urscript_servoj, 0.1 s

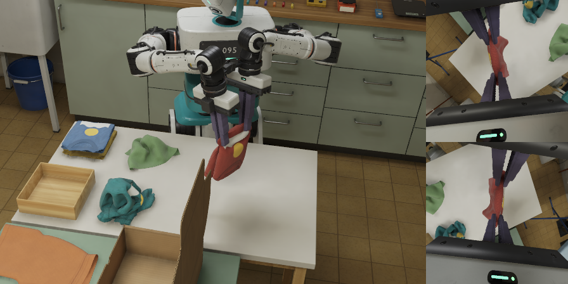R joints 107 14 -79 52 102 -105 -87, 564 -84 255, 0 17 -99, 77 64 10, 8. L joints 109 8 -79 74 97 -103 18, 497 -6 254, 16 -4 -99, -75 -65 -10, 8. Torso joints 283. Base. Camera 1823 -317 1184, -80 13 -59, 14 99 3
servoj([1.8607, 0.2367, -1.3784, 0.9108, 1.7768, -1.8373, -1.5128]) # right
rq_move(239) # right
servoj([1.9034, 0.1352, -1.3771, 1.2899, 1.6891, -1.7901, 0.3221]) # left
rq_move(238) # left
set_torso([0.283])
set_base([0.000, 0.000, 0.0000])

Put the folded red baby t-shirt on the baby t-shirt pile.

servoj([1.8605, 0.2399, -1.3777, 0.9147, 1.7765, -1.8357, -1.5113]) # right
rq_move(242) # right
servoj([1.9045, 0.1328, -1.3781, 1.2887, 1.6885, -1.7916, 0.3218]) # left
rq_move(246) # left
set_base([0.000, 0.000, -0.0338])
